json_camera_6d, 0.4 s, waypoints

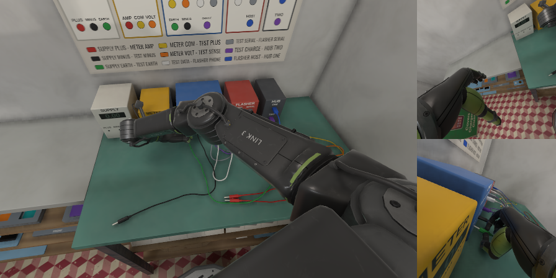R -77 -17 744, 31 27 91, 92 -32 -21, 0, tips 19 36 106, 20 55 108, 7 45 63, -10 44 56, -22 42 51. L -435 179 262, 0 65 76, 49 66 -57, 96, tips 15 12 123, 21 -106 124, 4 -106 125, -13 -107 122, -28 -104 102. Base. Head -29 50. Camera 575, 0 -65 -76
{"right": {"position": [-0.077, -0.017, 0.744], "rotation": [-0.236, -0.907, 0.348, 0.922, -0.322, -0.213], "gripper": 0.000, "thumb": [0.019, 0.036, 0.106], "index": [0.020, 0.055, 0.108], "middle": [0.007, 0.045, 0.063], "ring": [-0.010, 0.044, 0.056], "little": [-0.022, 0.042, 0.051]}, "left": {"position": [-0.435, 0.179, 0.262], "rotation": [0.873, -0.372, 0.315, 0.487, 0.663, -0.568], "gripper": 0.096, "thumb": [0.015, 0.012, 0.123], "index": [0.021, -0.106, 0.124], "middle": [0.004, -0.106, 0.125], "ring": [-0.013, -0.107, 0.122], "little": [-0.028, -0.104, 0.102]}, "base": [0.000, 0.000, 0.000], "head": [-0.510, 0.864]}

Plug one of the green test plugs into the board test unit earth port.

{"right": {"position": [-0.079, -0.024, 0.743], "rotation": [-0.240, -0.908, 0.343, 0.924, -0.322, -0.205], "gripper": 0.001, "thumb": [0.021, 0.048, 0.100], "index": [0.021, 0.043, 0.101], "middle": [0.007, 0.045, 0.062], "ring": [-0.010, 0.044, 0.056], "little": [-0.021, 0.041, 0.051]}, "left": {"position": [-0.435, 0.178, 0.263], "rotation": [0.873, -0.369, 0.319, 0.487, 0.664, -0.567], "gripper": 0.096, "thumb": [0.015, 0.012, 0.123], "index": [0.021, -0.106, 0.124], "middle": [0.004, -0.106, 0.125], "ring": [-0.013, -0.107, 0.122], "little": [-0.028, -0.104, 0.102]}, "base": [-0.001, 0.000, 0.000], "head": [-0.522, 0.864]}
